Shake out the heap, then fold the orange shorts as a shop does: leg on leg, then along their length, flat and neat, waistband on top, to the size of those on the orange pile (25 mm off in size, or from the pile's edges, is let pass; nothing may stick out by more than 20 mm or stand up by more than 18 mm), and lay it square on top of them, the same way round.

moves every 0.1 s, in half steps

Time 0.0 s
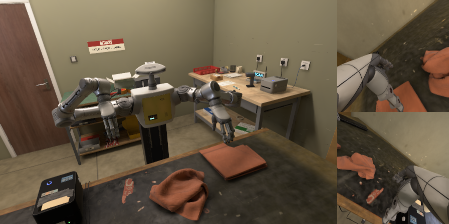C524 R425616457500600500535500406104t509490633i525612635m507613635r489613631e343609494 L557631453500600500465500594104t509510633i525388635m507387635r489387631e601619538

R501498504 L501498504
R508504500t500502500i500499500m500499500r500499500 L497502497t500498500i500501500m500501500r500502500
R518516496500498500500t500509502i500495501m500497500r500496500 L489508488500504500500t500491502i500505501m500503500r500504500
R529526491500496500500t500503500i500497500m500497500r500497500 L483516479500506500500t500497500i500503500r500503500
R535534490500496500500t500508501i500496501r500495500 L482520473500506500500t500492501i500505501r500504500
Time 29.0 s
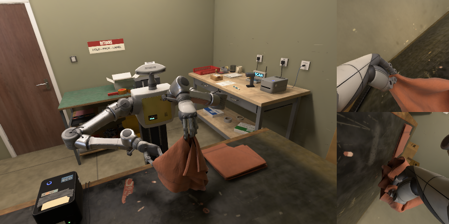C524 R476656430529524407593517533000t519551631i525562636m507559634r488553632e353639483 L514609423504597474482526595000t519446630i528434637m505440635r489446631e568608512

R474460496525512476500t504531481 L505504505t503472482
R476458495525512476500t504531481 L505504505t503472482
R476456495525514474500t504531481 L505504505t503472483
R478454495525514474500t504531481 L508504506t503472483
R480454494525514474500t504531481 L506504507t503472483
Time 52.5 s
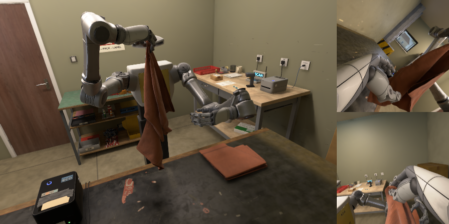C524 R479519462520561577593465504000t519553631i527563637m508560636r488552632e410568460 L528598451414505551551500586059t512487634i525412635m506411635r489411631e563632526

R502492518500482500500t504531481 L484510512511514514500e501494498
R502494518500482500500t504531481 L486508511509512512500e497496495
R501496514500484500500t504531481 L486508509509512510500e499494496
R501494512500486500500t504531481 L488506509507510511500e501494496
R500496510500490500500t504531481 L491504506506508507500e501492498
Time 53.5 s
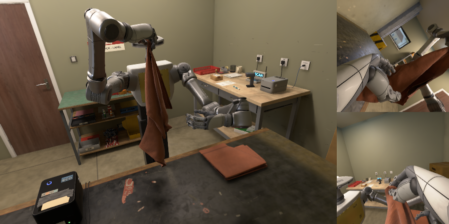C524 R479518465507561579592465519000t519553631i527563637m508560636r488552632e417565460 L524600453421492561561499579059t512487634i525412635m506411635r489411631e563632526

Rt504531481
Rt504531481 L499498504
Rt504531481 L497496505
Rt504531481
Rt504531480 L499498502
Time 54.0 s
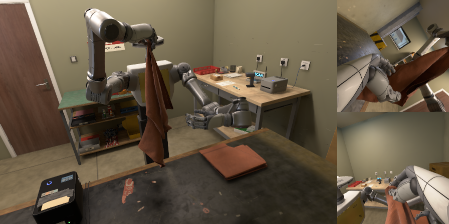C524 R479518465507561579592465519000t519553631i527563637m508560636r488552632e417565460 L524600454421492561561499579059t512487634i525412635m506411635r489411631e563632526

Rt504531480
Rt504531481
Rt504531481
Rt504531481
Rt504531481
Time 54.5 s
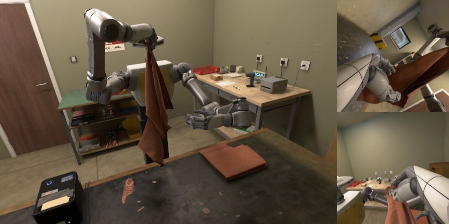C524 R479518465507561579592465519000t519553631i527563637m508560636r488552632e417565460 L524600453421492561561499579059t512487634i525412635m506411635r489411631e563632526

Rt504531480
Rt504531480
Rt504531481
Rt504531481
Rt504531481
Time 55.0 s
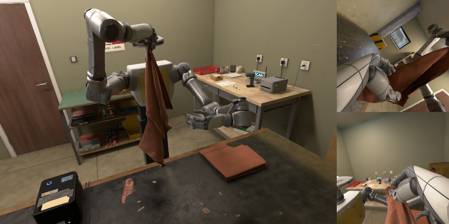C524 R479518465507561579592465519000t519553631i527563637m508560636r488552632e417565460 L524600453421492561561499579059t512487634i525412635m506411635r489411631e563632526

Rt504531480
Rt504531480
Rt504531481
Rt504531481
Rt504531481
Rt504531480
Rt504531480
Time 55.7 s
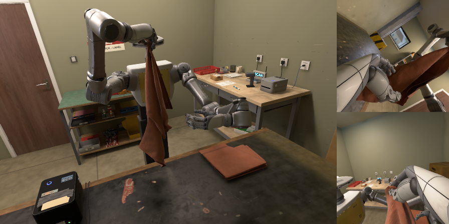C524 R479518465507561579592465519000t519553631i527563637m508560636r488552632e417565460 L524600453421492561561499579059t512487634i525412635m506411635r489411631e563632526

Rt504531481
Rt504531481
Rt504531481
Rt504531480
Rt504531480
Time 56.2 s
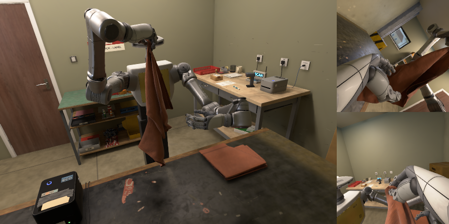C524 R479518465507561579592465519000t519553631i527563637m508560636r488552632e417565460 L524600453421492561561499579059t512487634i525412635m506411635r489411631e563632526

Rt504531481
Rt504531481
Rt504531481
Rt504531480
Rt504531480
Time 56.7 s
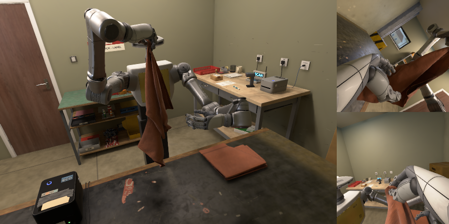C524 R479518465507561579592465519000t519553631i527563637m508560636r488552632e417565460 L524600453421492561561499579059t512487634i525412635m506411635r489411631e563632526

Rt504531481
Rt504531481
Rt504531481
Rt504531480
Rt504531480
Rt504531481
Rt504531481
Rt504531481 L496496509
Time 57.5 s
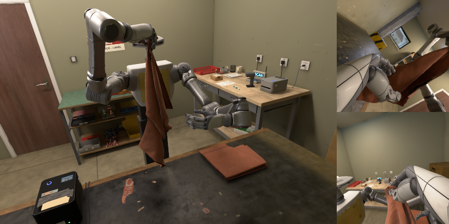C524 R479518465507561579592465519000t519553631i527563637m508560636r488552632e417565460 L524600453421492561561499579059t512487634i525412635m506411635r489411631e563632526

Rt504531480 L489494515
Rt504531480 L482492519
Rt504531481 L476490522
Rt504531481 L473490527
Rt504531481 L471490527500500502500e499518515
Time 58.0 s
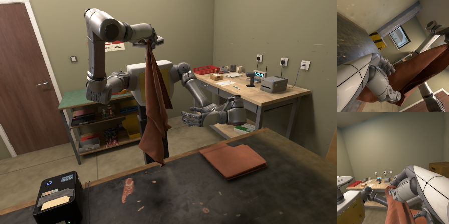C524 R479518465507561579592465519000t519553631i527563637m508560636r488552632e417565460 L519598458421492561561499579059t512487634i525412635m506411635r489411631e562636529

Rt504531480 L469490528e512512516
Rt504531480 L472490529e512512516
Rt504531481 L474490529e503512514
Rt504531481 L473490525
Rt504531481 L476492522
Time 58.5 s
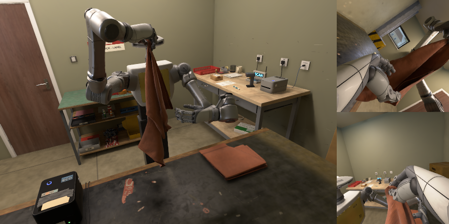C524 R479518465507561579592465519000t519553631i527563637m508560636r488552632e417565460 L511596464421491561561499579059t512487634i525412635m506411635r489411631e563641533

Rt504531480 L480492519
Rt504531480 L489496515
Rt504531481
Rt504531481 L501498504
Rt504531481
Rt504531480
Rt504531480
Rt504531481
Rt504531481
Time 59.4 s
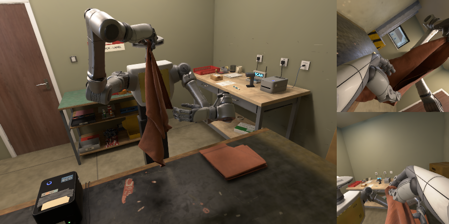C524 R479518465507561579592465519000t519553631i527563637m508560636r488552632e417565460 L509596466421491561561499579059t512487634i525412635m506411635r489411631e562643535

Rt504531481 L497498505
Rt504531480 L492498508
Rt504531480 L483498514
Rt504531481 L475496518
Rt504531481 L470496521
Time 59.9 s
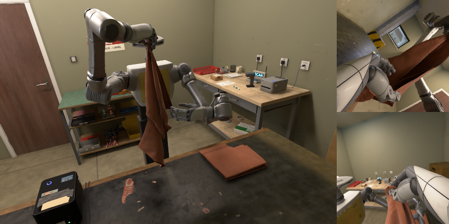C524 R479518465507561579592465519000t519553631i527563637m508560636r488552632e417565460 L505595468421491561561499579059t512487634i525412635m506411635r489411631e561644536

Rt504531481 L467496524
Rt504531480 L463498527t500499500i500501500e498512511
Rt504531480 L463498527m500501500e500510510
Rt504531481 L465496527
Rt504531481 L467496526
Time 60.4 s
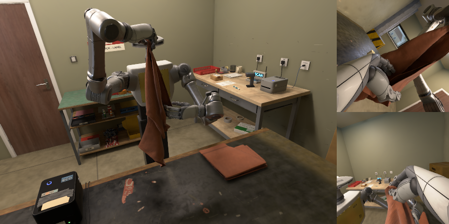C524 R479518465507561579592465519000t519553631i527563637m508560636r488552632e417565460 L496595474421491561561499579058t513486634i525412635m506412635r489411631e560648539

Rt504531481 L467496524r500501500
Rt504531480 L472496521
Rt504531480 L479498517e507500504
Rt504531481 L488498511
Rt504531481
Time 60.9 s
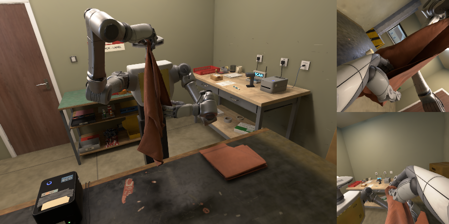C524 R479518465507561579592465519000t519553631i527563637m508560636r488552632e417565460 L491595478421491561561499579058t513486634i525412635m506412635r489412631e560650541

Rt504531481
Rt504531480
Rt504531480
Rt504531481 L501498504
Rt504531481
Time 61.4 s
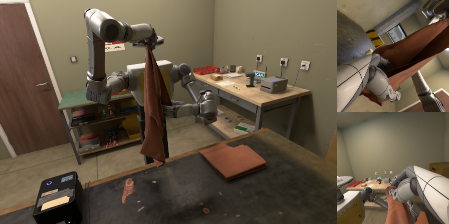C524 R479518465507561579592465519000t519553631i527563637m508560636r488552632e417565460 L491595478421491561561499579058t513486634i525412635m506412635r489412631e559650541

Rt504531481
Rt504531480
Rt504531480
Rt504531481
Rt504531481
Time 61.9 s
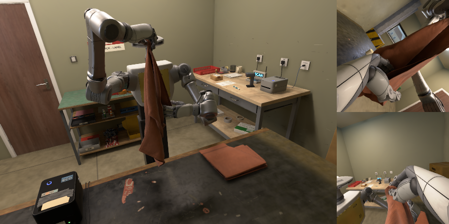C524 R479518465507561579592465519000t519553631i527563637m508560636r488552632e417565460 L491595478421491561561499579058t513486634i525412635m506412635r489412631e559650541

Rt504531481
Rt504531480
Rt504531480
Rt504531481
Rt504531481
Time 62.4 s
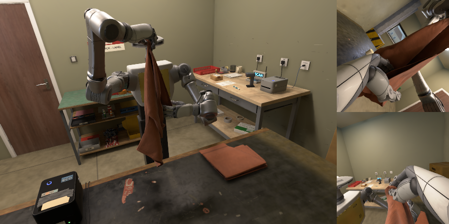C524 R479518465507561579592465519000t519553631i527563637m508560636r488552632e417565460 L491595478421491561561499579058t513486634i525412635m506412635r489412631e559650541

Rt504531481
Rt504531480
Rt504531480
Rt504531481
Rt504531481
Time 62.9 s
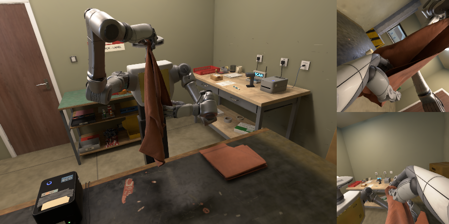C524 R479518465507561579592465519000t519553631i527563637m508560636r488552632e417565460 L491595478421491561561499579058t513486634i525412635m506412635r489412631e559650541

Rt504531481
Rt504531480
Rt504531480
Rt504531481
Rt504531481
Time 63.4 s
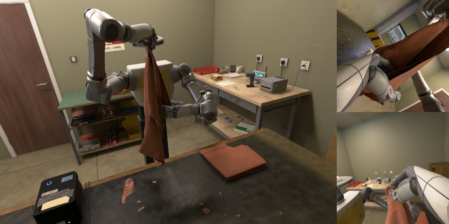C524 R479518465507561579592465519000t519553631i527563637m508560636r488552632e417565460 L491595478421491561561499579058t513486634i525412635m506412635r489412631e559650541

Rt504531481
Rt504531480
Rt504531480 Lr500503500
Rt504531481 Lt501489499i499506500m500503500r500506500
Rt504531481 Lt500498500i500502500m500502500r500501500
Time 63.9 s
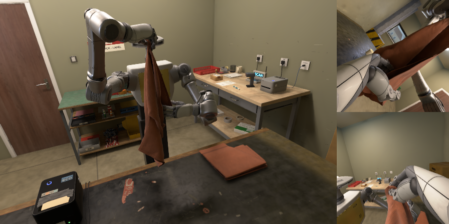C524 R479518465507561579592465519000t519553631i527563637m508560636r488552632e417565460 L491595478421491561561499579050t513481634i525415635m506414635r489416631e559650541

Rt504531481 Lt500494500i500504500m500503500r500502500
Rt504531480 Lt501485497i500510499m500507499r500504500
Rt504531480 Lt500499500i500502500m500503500r500502500
Rt504531481 Lt500494499i500504500m500503500r500503500
Rt504531481 Lt499505501i500499500m500499500r500501500
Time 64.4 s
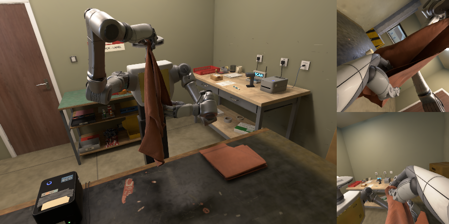C524 R479518465507561579592465519000t519553631i527563637m508560636r488552632e417565460 L491595478421491561561499579038t515474633i525421635m506419635r489419631e559650541

Rt504531481 Li500499500r500503500
Rt504531480 Li500499500m500500501r500501500
Rt504531480 Lt500499500i500503500m500504500r500503500
Rt504531481 Lm500505500r500503500
Rt504531481 Lt500499500i500499500m500501500r500504500
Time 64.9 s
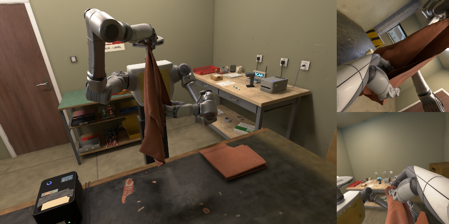C524 R479518465507561579592465519000t519553631i527563637m508560636r488552632e417565460 L491595478421491561561499579037t514476634i525423635m506422635r489423631e559650541

Rt504531481 Lt501489498i500504499m500502499r500504500
Rt504531480 Lt500500501i500501500m500502500r500500501
Rt504531480 Lt500495500i500503500r500501500
Rt504531481 Lt501486497i499508499m500506499r500504500
Rt504531481 Lt500501500i500499500m500500501r500501500
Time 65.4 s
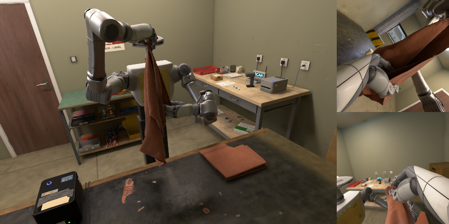C524 R479518465507561579592465519000t519553631i527563637m508560636r488552632e417565460 L491595478421491561561499579020t516464632i524429634m506426635r489427631e559650541

Rt504531481 Lt499505501i500500501m500502501
Rt504531480 Lt499507502i501497501m500499501r500501500
Rt504531480 Lt500500501i500503501m500504500r500503500
Rt504531481 Lt501491498i500505499m500504499r500506500
Rt504531481 Lt502476492i499513496m500509497r500505500
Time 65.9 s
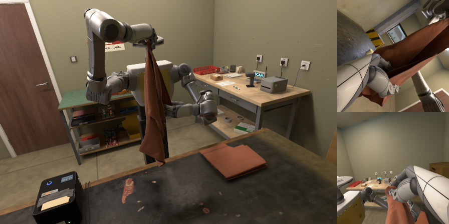C524 R479518465507561579592465519000t519553631i527563637m508560636r488552632e417565460 L491595478421491561561499579019t516465633i525430635m506430635r489431632e559650541

Rt504531481 Lt500497499i500503499m500501499r500501500
Rt504531480 Lt500489496i499508498m500504499r500502500
Rt504531480 Lt501480491i498513496m500507498r500503500
Rt504531481 Lt503469484i498519492m500510496
Rt504531481 Lt503473486i498517493m500509497r500503500
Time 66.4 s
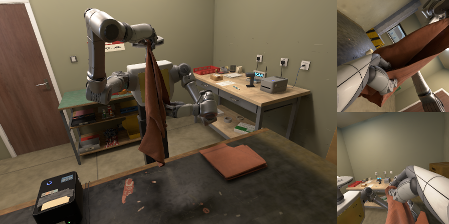C524 R479518465507561579592465519000t519553631i527563637m508560636r488552632e417565460 L491595478421491561561499579000t519452629i524437633m506439632r489435632e559650541

Rt504531481 Lt503473485i498519492m500507498r500503500
Rt504531480 Lt503473485i497521492r500504500
Rt504531480 Lt503472484i497522491m499508497r500504500
Rt504531481 Lt503471484i497523491
Rt504531481 Lt503471484i498524490m499508497r500502500
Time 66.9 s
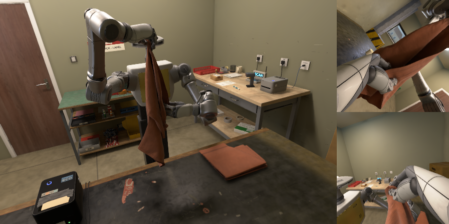C524 R479518465507561579592465519000t519553631i527563637m508560636r488552632e417565460 L491595478421491561561499579000t519450630i524436635m506441633r489440632e559650541

Rt504531481 Lt503471483i497525489m500508497r500502500
Rt504531480 Lt503472483m500509496r500502500
Rt504531480 Lt503471483i494525489m500510496r500502500
Rt504531481 Lt503471483
Rt504531481 Lt503471483i493525489r500501500
